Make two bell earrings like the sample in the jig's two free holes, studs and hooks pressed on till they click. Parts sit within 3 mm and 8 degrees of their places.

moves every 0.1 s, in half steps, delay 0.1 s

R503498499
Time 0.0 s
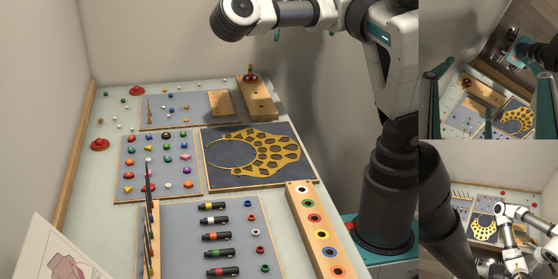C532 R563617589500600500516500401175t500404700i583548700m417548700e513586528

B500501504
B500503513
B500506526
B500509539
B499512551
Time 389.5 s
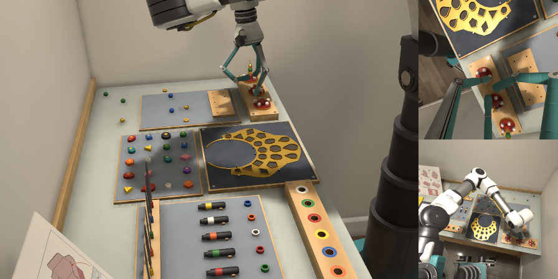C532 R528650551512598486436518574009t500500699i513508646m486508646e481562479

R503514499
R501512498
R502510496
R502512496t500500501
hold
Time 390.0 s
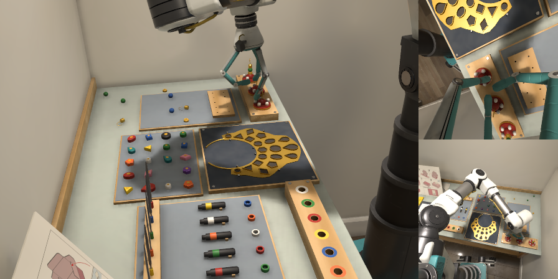C532 R528652551512598487436518574009t500500699i513508646m486508646e482562479

hold
R501502498
R501494498
R504486495
R506482490
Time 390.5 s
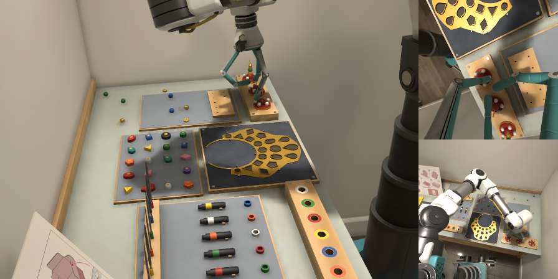C532 R528652551512598487435518574008t500500700i513508646m486508646e482562479

R512482477
R515488467
R514498471
R510504480
R506508491
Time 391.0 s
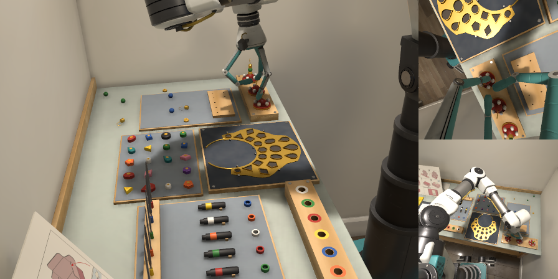C532 R530650546512598487435518574008t500500700i513508646m486508646e481560476

R504510495
R503510497
R503510497
R501510498
R501512498
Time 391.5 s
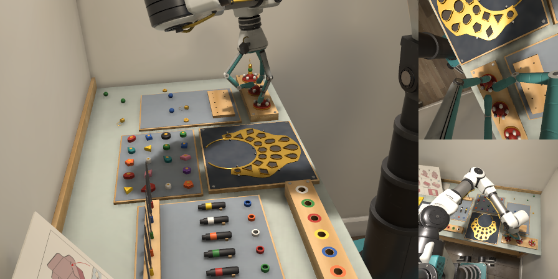C532 R530652546512598487436518574009t500500700i513508646m486508646e481561476

R501512498
Rt500501500
Rt500501500
hold
hold
R500500500
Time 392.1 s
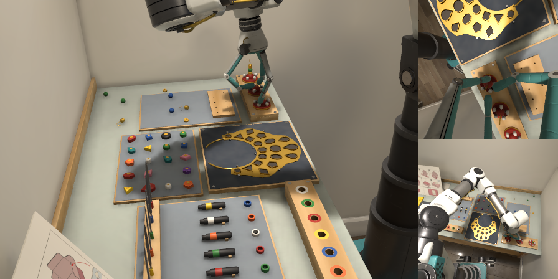C532 R530652546512598487436518574008t500500699i513508646m486508646e481561476

R502492501
R506486502
R512482503
R525482502
R536488502
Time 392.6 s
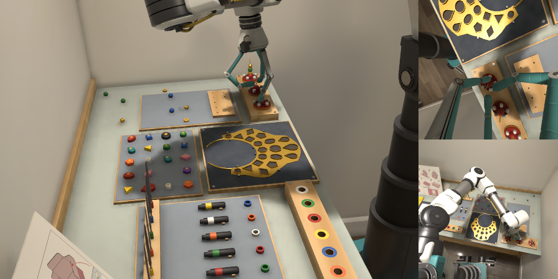C532 R531650546512598487435518574009t500500700i513508646m486508646e481560477

R534496501
R523504501
R511508500
R505510498
R503512497
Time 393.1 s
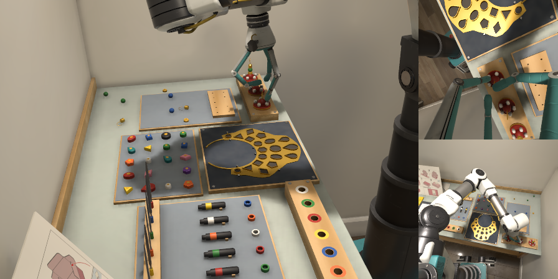C532 R535651547512598487435518574009t500500700i513508646m486508646e482562479

R503512499
R501512498e501508492
R501514498t500499500
Rt500499501
R501512498
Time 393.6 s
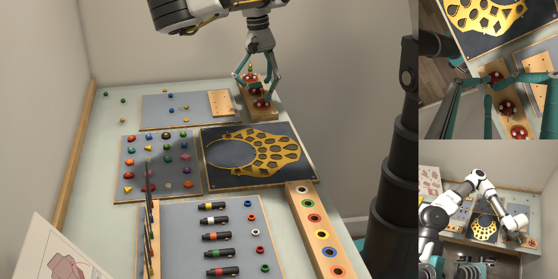C532 R536652546512598487435518574009t500501699i513508646m486508646e482563478

Rt500499502
hold
Rt500498502
hold
R501508498
R503498499
R504490502
R505486504t500498502
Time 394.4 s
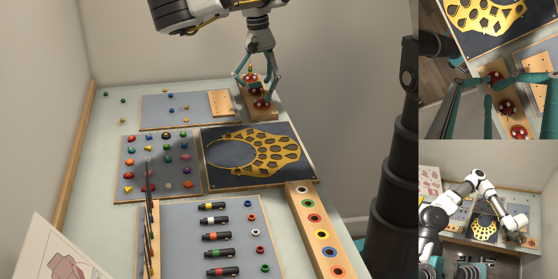C532 R535652547512598487435518574009t500500700i513508646m486508646e482563478

R509484515t500498501
R510486528t500501499
R511492532
R509500525
R505506513
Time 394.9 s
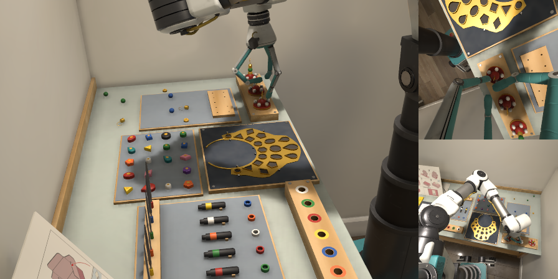C532 R537650551512598487435518574008t500500700i513508646m486508646e483565483

R503508503
R503510499
R503510499
R503512499
R501512498
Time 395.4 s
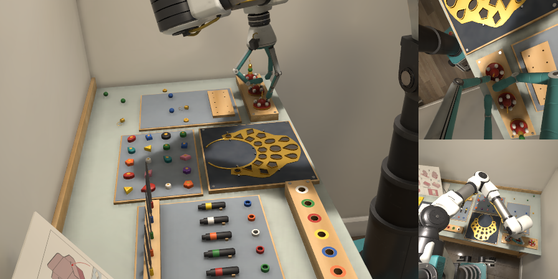C532 R537652552512598487435518574009t500499700i513508646m486508646e483565483

R501514498
Rt500501500
hold
hold
R501500498t500502500
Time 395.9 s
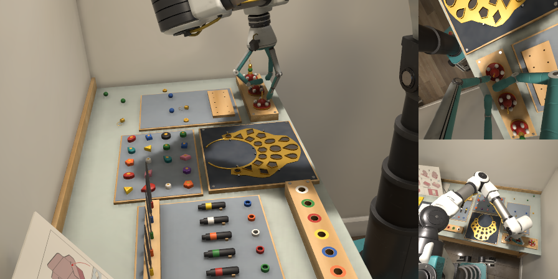C532 R537652552512598487436518574009t500499699i513508646m486508646e483566483

R500492500
R497486501
R493482506
R483482510
R474488515t500499500
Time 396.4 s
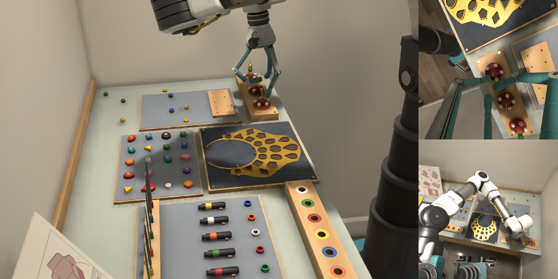C532 R535650553512598487435518574009t500501699i513508646m486508646e483565483

R475496514
R485504509
R494508504
R500510500
R501512498
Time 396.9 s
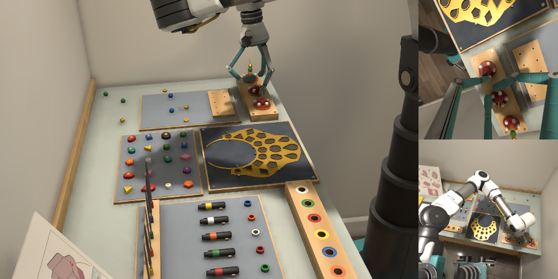C532 R532651555512598487435518574008t500500699i513508646m486508646e483564484

R501512498
R501510498
R501512498
hold
Rt500501501
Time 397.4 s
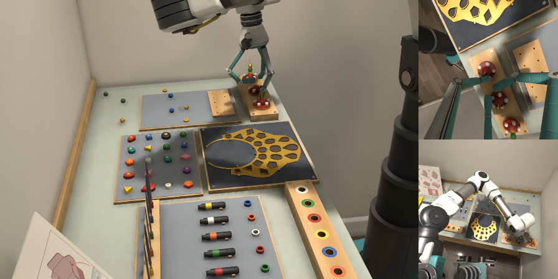C532 R532652555512598487436518574009t500500699i513508646m486508646e483565484

hold
hold
R501486498
R498462504502498501500
R490442535502494501500e499488513
R481430568502490501500e506494537
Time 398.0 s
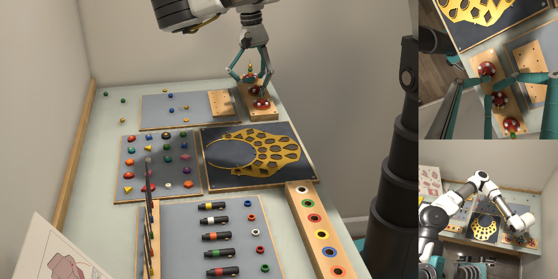C532 R531649555512598487435518574009t500500700i513508646m486508646e483563484

R473444593500488500500
R471466598498488499500
R477496573499490502500
R488520540
R497524514
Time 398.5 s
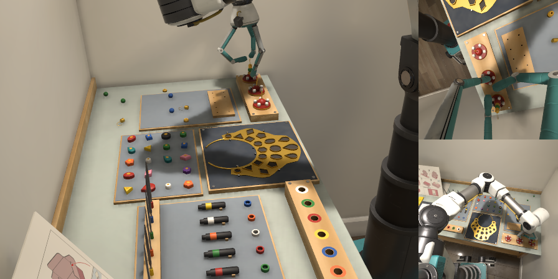C532 R526642572513598488430518569009t500500700i513508646m486508646e486564495

hold
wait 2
R503498499
hold
R502504501
R500514500
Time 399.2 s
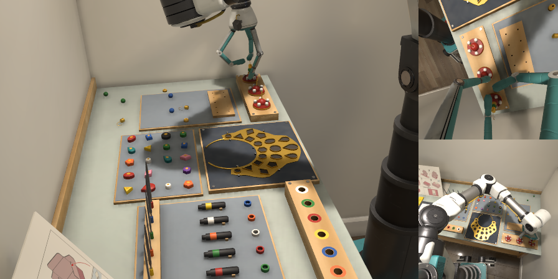C532 R526645573512599488429517568009t500500700i513508646m486508646e486565495

R500524500
R500528500
R503526499
R503520499
R503514499
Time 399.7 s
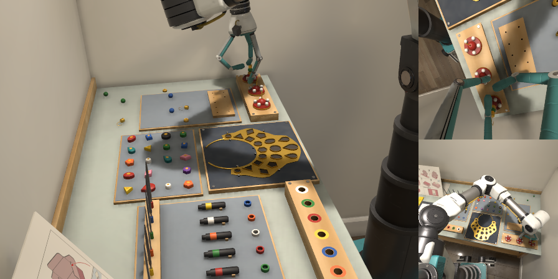C532 R525650573512599488429517568009t500500700i513508646m486508646e487567496

R501512498
R501510498
R501512498
R501514498t500499500
hold
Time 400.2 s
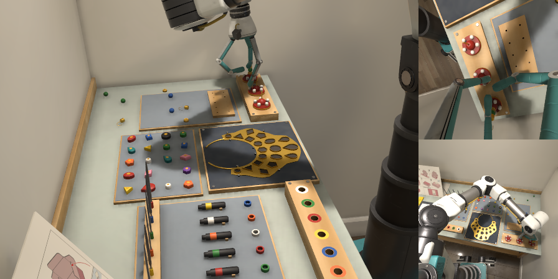C532 R525652573512599488429517568009t500501699i513508646m486508646e487567496

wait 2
Rt500498501
hold
R502508496t500498502
R504500495
R504490495
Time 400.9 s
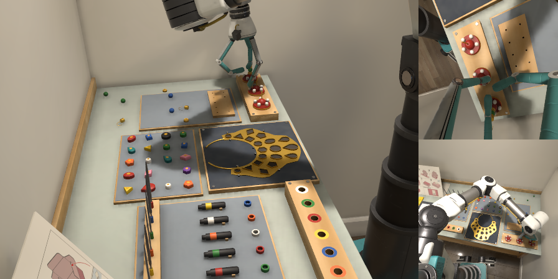C532 R525652573512599488429517568009t500501699i513508646m486508646e487568496

R506486491
R509482489
R515482478
R518488471t500501499e493500475
R518496473
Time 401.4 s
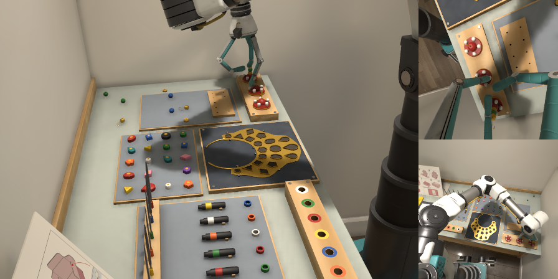C532 R527650571512599488429517568009t500499700i513508646m486508646e486566494

R513504479
R508508490
R504510495
R503510497
R502510496
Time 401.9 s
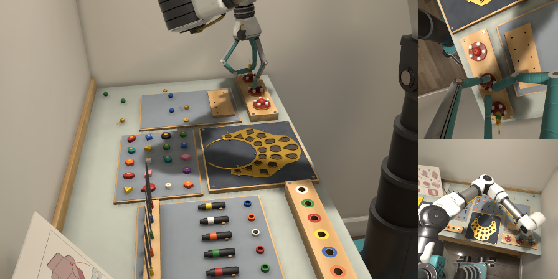C532 R528651568512599488429517568008t500500700i513508646m486508646e486568492

R501510498
R502512496
hold
hold
hold
